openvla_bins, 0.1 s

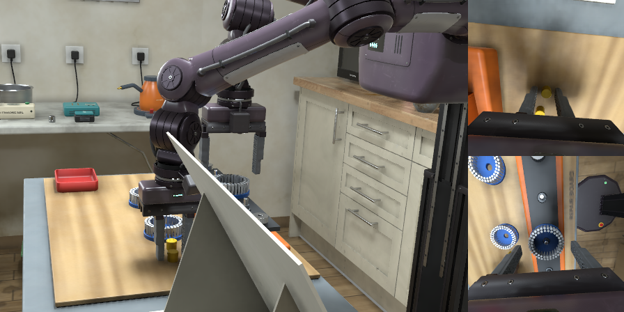R -6 23 1124, -5 97 25, 95 -3 32, 92. L -103 159 1003, -5 97 25, -95 4 -32, 32. Base. Camera 435, 5 -97 -25

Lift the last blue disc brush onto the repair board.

128 133 129 128 128 128 213 129 128 128 128 128 128 75 128 128 128
